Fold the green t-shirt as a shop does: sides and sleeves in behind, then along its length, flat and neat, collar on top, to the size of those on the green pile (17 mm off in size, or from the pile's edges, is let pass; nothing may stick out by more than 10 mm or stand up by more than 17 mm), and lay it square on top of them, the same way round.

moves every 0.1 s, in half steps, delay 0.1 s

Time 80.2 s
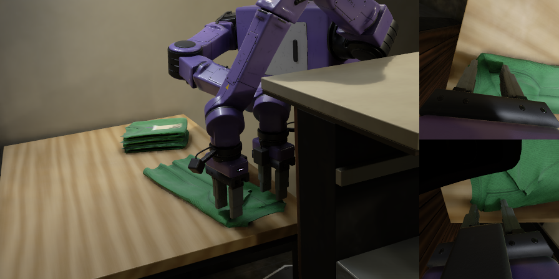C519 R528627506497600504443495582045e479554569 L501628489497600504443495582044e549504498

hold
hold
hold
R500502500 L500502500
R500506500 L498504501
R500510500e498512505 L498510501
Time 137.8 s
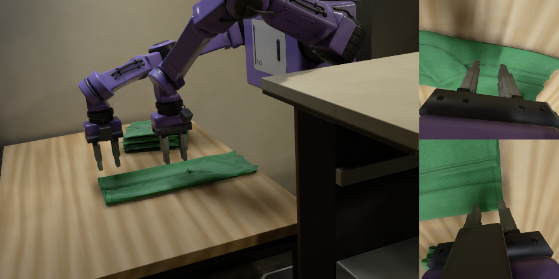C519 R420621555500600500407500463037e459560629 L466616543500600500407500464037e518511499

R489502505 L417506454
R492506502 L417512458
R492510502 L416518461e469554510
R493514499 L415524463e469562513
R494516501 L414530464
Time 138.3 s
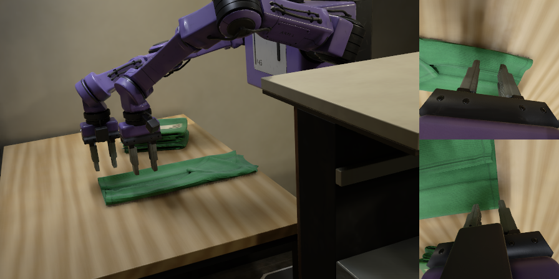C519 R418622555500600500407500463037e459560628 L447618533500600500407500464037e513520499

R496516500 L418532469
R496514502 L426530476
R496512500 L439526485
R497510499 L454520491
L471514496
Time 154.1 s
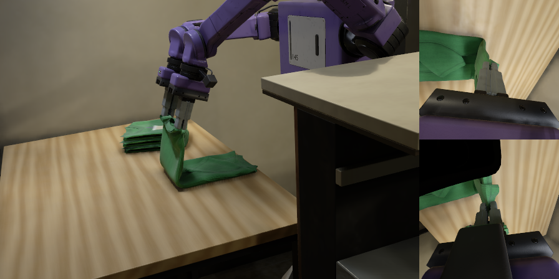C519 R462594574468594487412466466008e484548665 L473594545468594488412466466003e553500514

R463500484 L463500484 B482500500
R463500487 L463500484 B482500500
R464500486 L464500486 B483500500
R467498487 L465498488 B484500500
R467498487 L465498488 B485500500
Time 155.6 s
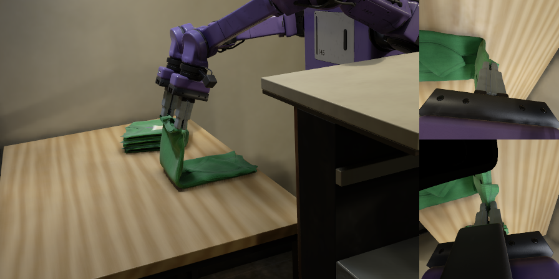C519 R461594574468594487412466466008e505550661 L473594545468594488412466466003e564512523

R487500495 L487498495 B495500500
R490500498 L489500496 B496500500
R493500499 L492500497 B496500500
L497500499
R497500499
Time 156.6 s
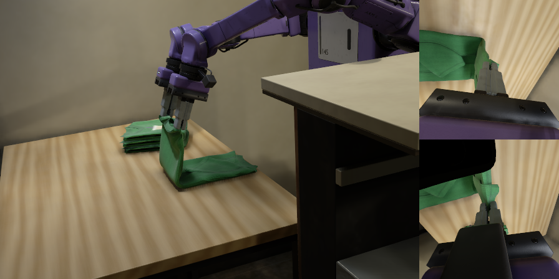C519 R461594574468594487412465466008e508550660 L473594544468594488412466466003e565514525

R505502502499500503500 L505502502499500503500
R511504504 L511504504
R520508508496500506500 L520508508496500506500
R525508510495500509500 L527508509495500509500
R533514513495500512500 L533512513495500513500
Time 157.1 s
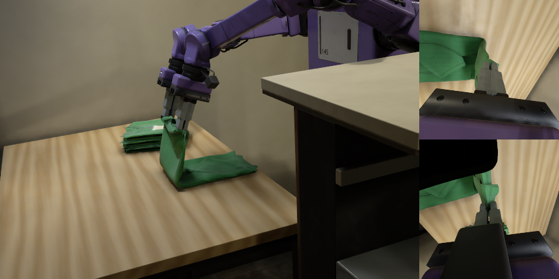C519 R463595575466593487413464466008e508550662 L474595545466593487413464467003e566512525

R538516515495500513500 L537516513495500513500
R541520516496500515500e501518539 L541520516494498514500
R540522514494500516500 L541522516494498514500
R538524515495500513500 L539524516494500514500
R537526516495500513500 L537526516495500513500e508474530
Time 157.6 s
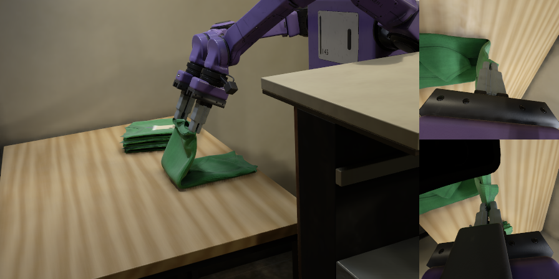C519 R471599578456588483418453468008e508553670 L482599548456588483418453468003e570504528

R537528516495500513500 L537528516495500513500e504478531
R536530514495500513500 L536530514495500513500
R536532514495500512500 L536532514495500513500
R534532515495500512500 L534532515495500513500
R532534516495500512500 L534534515495500512500
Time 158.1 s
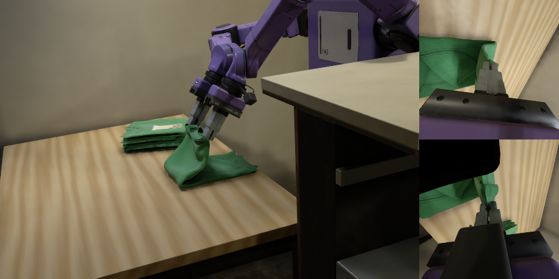C519 R479605581447582479423443470008e509556676 L491605551447582479423443470003e571499535

R531534514495500513500e508528516 L533534513495500512500
R532534511495500513500 L532536511495500512500
R533536513497500512500 L533536513495500513500
R531536514496500511500 L531536514495500513500
R531536514496500511500 L532534516495500513500
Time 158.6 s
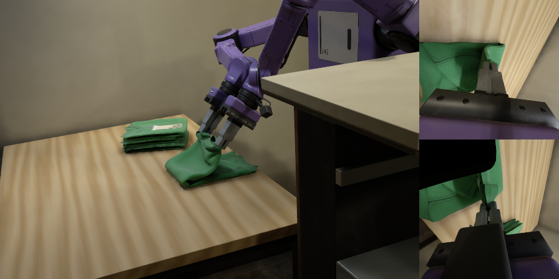C519 R486613584439576476429435472008e510561680 L498613554440576476429435473003e568501539

R533536513495500512500 L531534514495500512500
R533536513495500512500 L531534514496500511500
R531536514496500511500 L531536514496500511500
R531536514496500511500e512530505 L530536512496500511500
R526532512496500511500e511528504 L528534511495500509500
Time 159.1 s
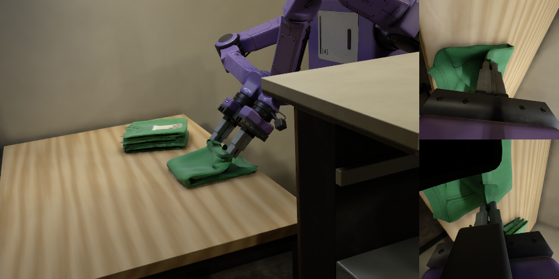C519 R493621587433570474435428475007e512566682 L505621557433570474435428475003e563507540

R522528509497500508500e511526504 L522528509495500509500
R517522507498500505500 L517522507
R513516505498500505500 L513516505498500505500
hold
hold
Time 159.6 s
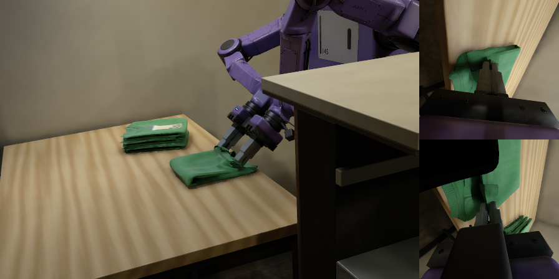C519 R498627589429565472440424476007e514571683 L510627560429565472439424477003e559514544

L500500500
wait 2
R503498501500500500508 L503498501500500500514
R505496502500500500517 L505496502500500500521
R511494504 L511492504
R512492505500500500509 L513492505500500500509
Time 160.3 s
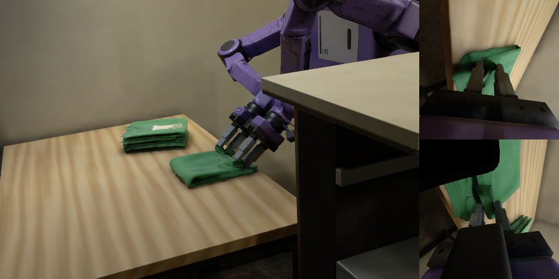C519 R499627590429564472440423477024e514571683 L511627560429565472440424477024e559514544

R517488507 L517488507
R520486508 L520486508
R521484507502500495500 L520482508501500497500
R521482507505500491500 L521482507503500492500
R522476509506500486500 L521476507505500487500
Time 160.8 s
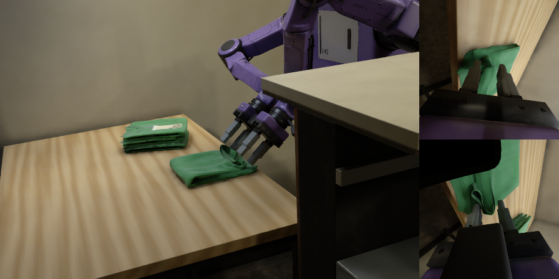C519 R503625591429565472440424476033e514571684 L514624561429565472440424477033e560511544

R525470510506500481500 L527472509508500480500
R521468507510500475500 L521468507510498475500
R516468506513500472500e492480502 L516470506512498470500
R508470503514500469500e492478497 L508472503513500467500
R503474501513500467500e492478497 L504474503513500467500
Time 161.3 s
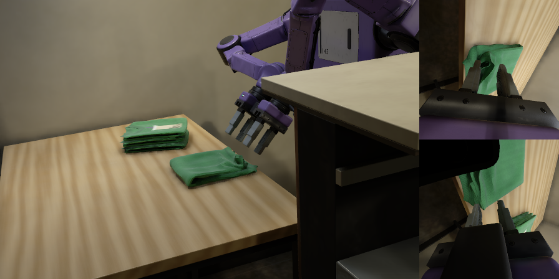C519 R508618593440577476429436472033e513567685 L519618563440576476429436472033e567502540

R497474499513502467500e489472492 L498474501513500467500
R495476498513502467500e490474489 L493474499513500467500
R487478495513500467500e491476486 L487478495513500467500
R482484491513500467500e491480482 L479482494514500469500
R477488489510500471500 L476490492513500472500
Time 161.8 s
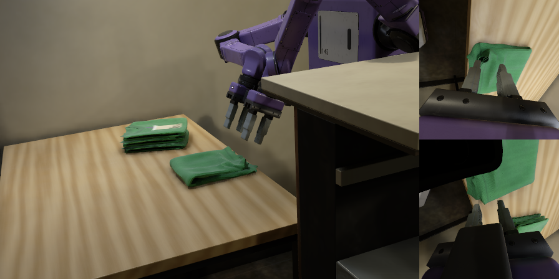C519 R507613593461591485415459467033e511562683 L519612563462591484415459467033e574495535

R474492488510500475500 L475494490512502474500
R475494490506500481500 L477498489507502479500
R480498492505500487500 L481498494506502484500
R489500496503500492500 L488500495503500492500
hold
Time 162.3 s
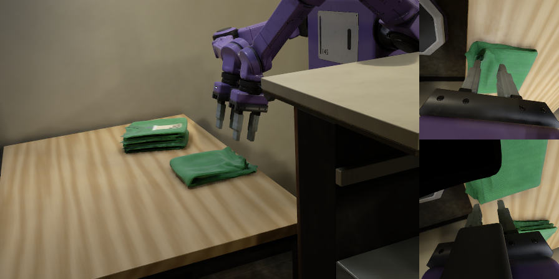C519 R502611590479597492409478465033e509559679 L513611561480598492409478465033e573502524

hold
hold
R503502501497500499489 L499500503502500499494
R508506503496500495478 L495502504503500496487
R513512505494500492500 L493506508505500496500
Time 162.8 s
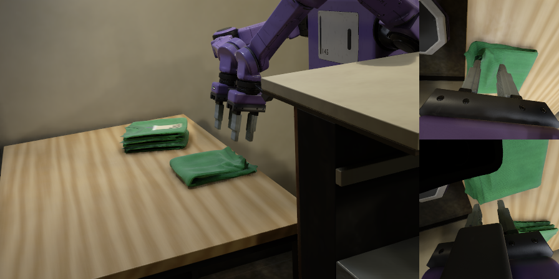C519 R501611590481598492409479464032e509559679 L513611561481598493409480464031e573503523

R518516505492498488489 L492510511506500495494
R522522505489498483500e510526526 L493516512508500494500
R524526504487498482500e514530529 L491518513511500490500
R525532506486498480500e516532528 L491522513511502490500
R523532502486498480500e516528532 L489524514513502489500
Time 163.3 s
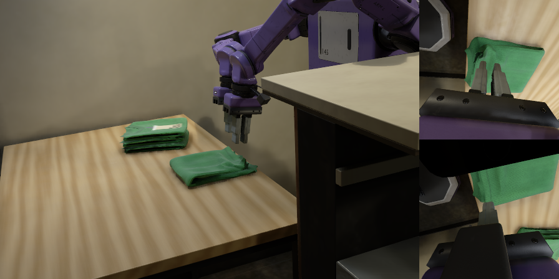C519 R505615591491598485408486465000e511563683 L511614563486599498408486464014e570508522

R521534501485498478500e516528528 L492528511511500490500
R518532500485498478500e517528525 L494530510513500489500
R513534500486498480500 L495530509511500490500
R508536498488498484500 L496532506509502491500
R505538497493498490500 L495534504
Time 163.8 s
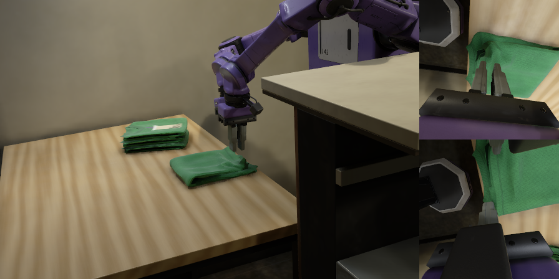C519 R510622592507596474407497464000e515569689 L509620566494600507407497463014e566517519

R502540499 L495538504504500498500
R502536499499500498500 L497536504
R499532498 L498532501
R497524499e507516496 L500526500
R497520499 L499520498
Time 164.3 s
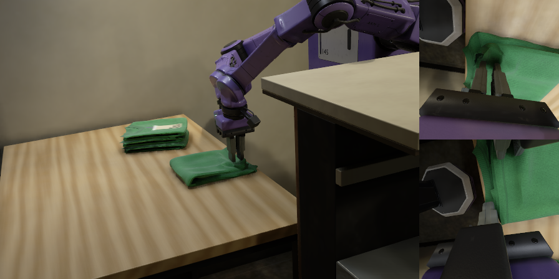C519 R510631591511595471407500464000e516573690 L508628566497599510407500464014e563523520

hold
L500504500
hold
hold
hold
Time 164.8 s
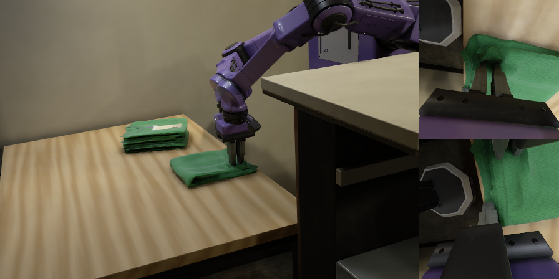C519 R510633591511595471407500464000e517574690 L508630566496599510407500464014e563524520

L501502497
L503504496
L504504494
L505502493
L505500493
L505500493
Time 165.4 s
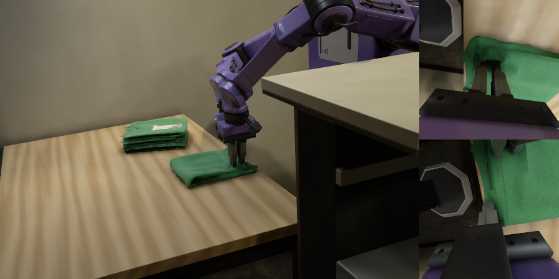C519 R510633591511595471407500464000e517575690 L509631566496599510407500464014e563524520

L505500491
L506500490
L506500490
L505500493
L504500494
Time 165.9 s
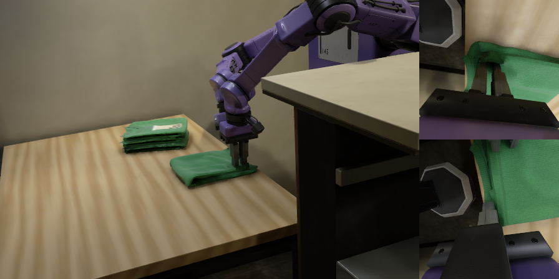C519 R510633591511595471407500464000e517575690 L510631564496599510407500464014e564523518

hold
hold
hold
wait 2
L503500496e505504491
L505500493
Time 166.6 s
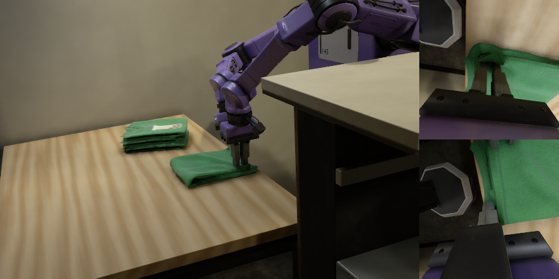C519 R510633591511595471407500464000e517575690 L511631563496599510407500464014e564523518

L506502490
L507502488
L507502488
L507500488
L507500488
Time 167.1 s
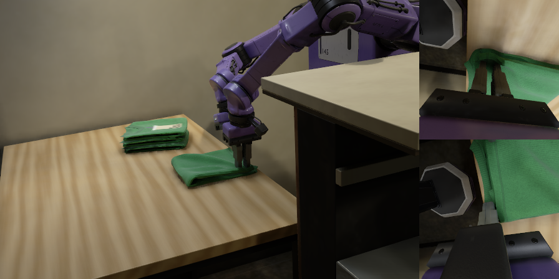C519 R510633591511595471407500464000e517575690 L512631561496599510407500464014e566523516

L507500488
L508502489
L506502490
hold
hold
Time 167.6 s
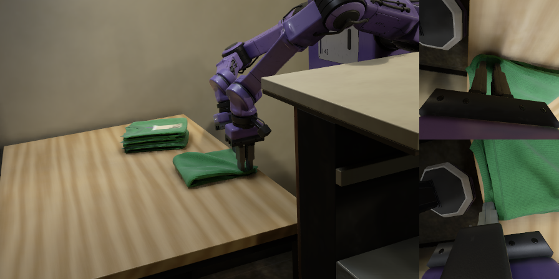C519 R510633591511595471407500464000e517575690 L514631558496599510407500464014e567523514

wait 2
R503494501 L501494497
R505484502 L501486497
R508472503 L499476498
R509462505 L498468501
R504458505504500503500 L498466501
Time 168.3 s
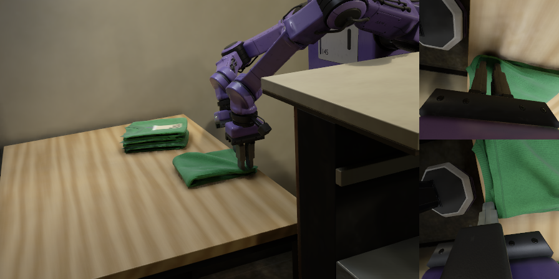C519 R511631591511595471407500464000e517573690 L514629558496599510407500463014e568521513

R499460503508500503514 L495466498497500499505
R486466498516500506510e482476471 L489470496495500498500
R473472495524500508517e478476455 L481476494492500497505
R457478490527500509500e476476438 L475480494491500495500
R447482483528500511511e477472431 L468484493491500495506
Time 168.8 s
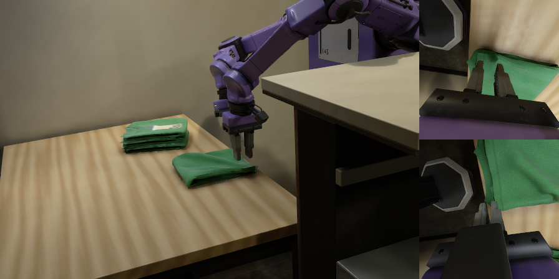C519 R509622592508597479407500464019e514568687 L512622557497600507407500463024e569517514

R442486482525500510500e481474429 L468488493491500495500
R444488481522500509500e486478435 L468492493492500497500
R453494485516500506500 L475494494
R464496486512500505500 L481496498496500500500
R479498493 L488498499
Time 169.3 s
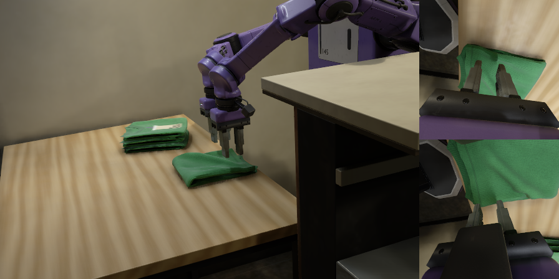C519 R497619588502600498407501464030e510563672 L505619556500600501407500463030e566518519

hold
hold
hold
R491510495500500500484 L497512499500500500484
R483520493 L490524498
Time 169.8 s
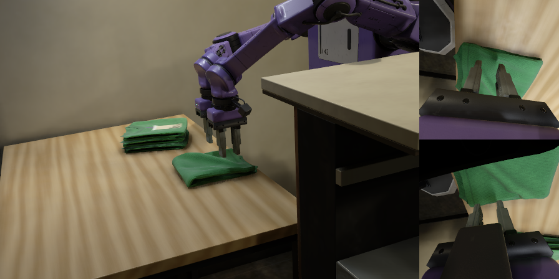C519 R494619587500600500407500464030e509562669 L504619556500600500407500463030e565519520

R478530491 L488538497
R478532491 L483540497
R484534494 L490542498e487534502
R491532495 L493538499
R497528499 L499532498
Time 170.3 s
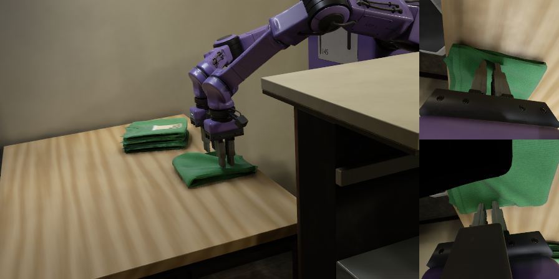C519 R490626585500600501407500464014e510564666 L501627555500600500407500463014e562524522

R499524498e506518499 L499526498
R498518501 L500518500
R500514500 L500510500
R503508501 L500504500
R505504502
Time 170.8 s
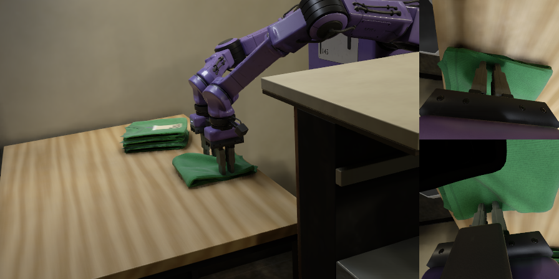C519 R490630585500600500407500464014e511567666 L501632555500600500407500463014e561528522

R504500505
R504500505
hold
R504500503
R504500505
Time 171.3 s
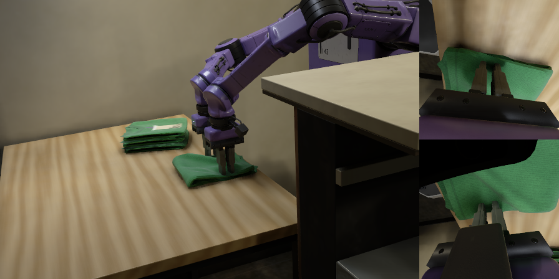C519 R491631586500600500407500464014e511567667 L501632555500600500407500463014e561528522

R504500505
hold
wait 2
R501500502
R504500503
R504502505
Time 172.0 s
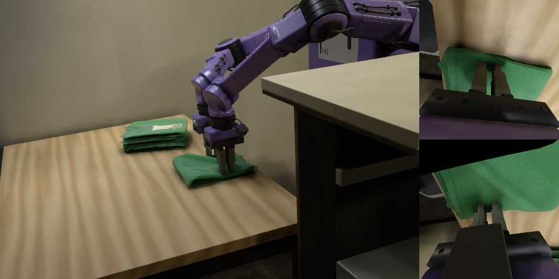C519 R492631587500600500407500464014e511567667 L501632555500600500407500463014e561528522

R503502505
R502506504
R501508502
R501510502
hold
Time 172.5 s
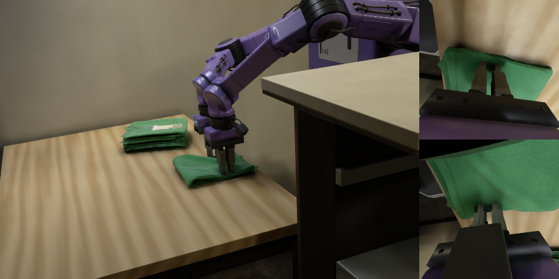C519 R492632587500600500407500464014e511568668 L501632555500600500407500463014e561528522

R503504501 L503502501
R505502502 L505502502
R511502504 L511502504
R514502506 L516502506
R517502507e503508510 L519502506
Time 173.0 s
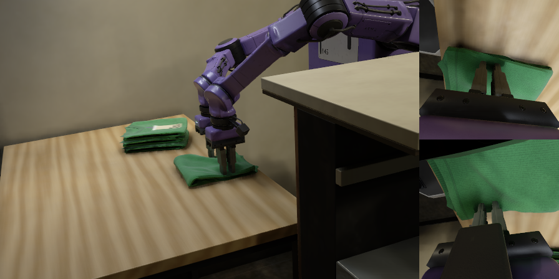C519 R493632588500600500407500464014e511568669 L502632555500600500407500463014e561528522

R520502508 L521502507
R522502509 L522504509
R522502509 L524502508
R523502511 L525502510
R525502510 L527502509
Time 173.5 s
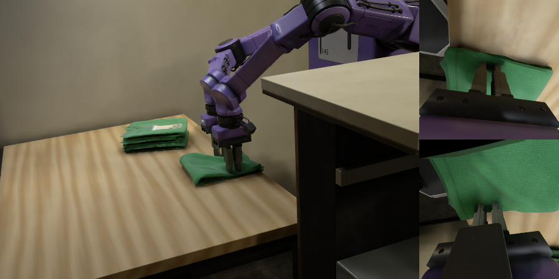C519 R498632590500600500407500464014e511568672 L506632557500600500407499463014e562525522

R524502508 L525504510
R521502507 L524502508
R519502506 L519502506
R514502506 L518502505
R512502505 L512502503
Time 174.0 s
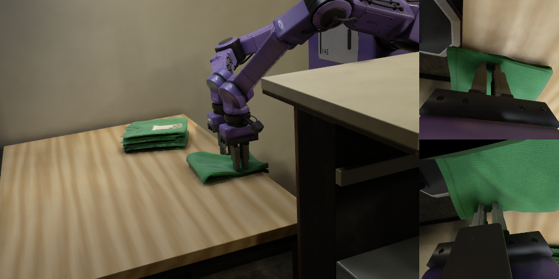C519 R502632591500600500407500464014e511568674 L511632559500600500407499463014e563522522

R508502503 L510502502
R505502502 L505502502
hold
hold
hold
R500494500e501504502 L500494500
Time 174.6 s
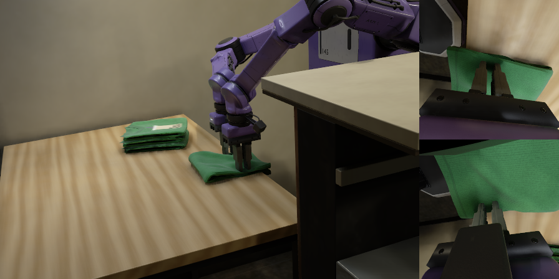C519 R504632592500600500407500464014e511568675 L513632559500600500407500463014e563521522

R500486500 L500486500
R502474499 L503472501
R502462499 L505464502
R505458497497500504500 L511460504499500503500e516472492
R507460496495500509506 L517462507497500508506e518464496
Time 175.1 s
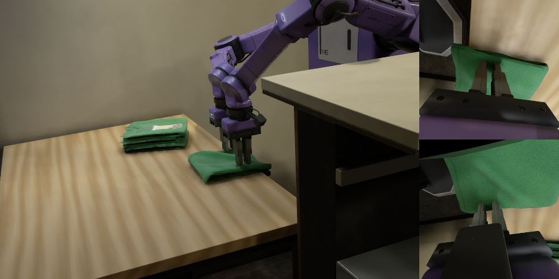C519 R504627592500600500407500464014e511566675 L513627560500600500407500463014e564519521

R512462497494500516500 L524462513494500516500e521450507
R517464498493500521515 L532464516491500522510e526434521
R529472504489500528500e502496521 L540472518487500528500
R536482509487500533510e504502527 L545480520485500534510
R544490517485500538500e507506528 L547488519484500537500
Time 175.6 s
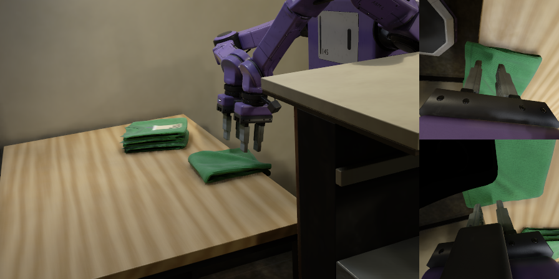C519 R508619592485599494408483464039e510562678 L519619563484599493408483464039e570507524

R547492519486500540509e505506524 L546492517485500538509
R547494519485500538500e506510517 L545494516484500537500
R545496518485500538508 L543498515485500538508
R541500516485500538500 L537500513485500538500
R538504515485500538508 L536504514486500540508e475520545
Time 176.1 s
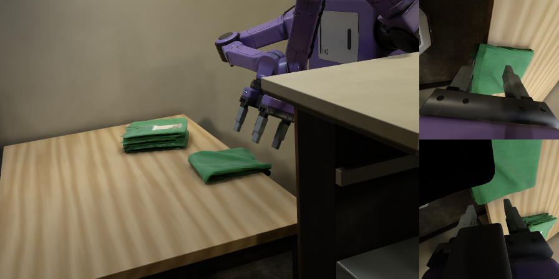C519 R518618596456588483418453468056e512564683 L530618566456588482418453468057e573493546

R535510512485500538500 L534510515486500540500e461540539
R533514513485500538500 L532512516487500537500e451556533
R522510509491500527500 L520510513491500527500e454560493
Le463556447
R502500499499500503500 Le474556410
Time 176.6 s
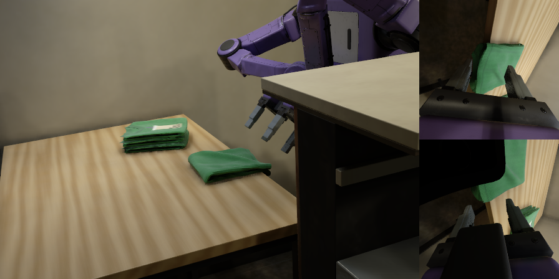C519 R525620599434571475434430474064e513571681 L536619569435571474433430474065e566501553

L500502496e480558399
R502502499500500500508 L501502497500500500507e487566404
R506508504495500509500 L510508502496500511500e477566453
R518518509491500522508 L519518506491500522508e466568526
R525524510488500530500 L525524510486500531500e457566581
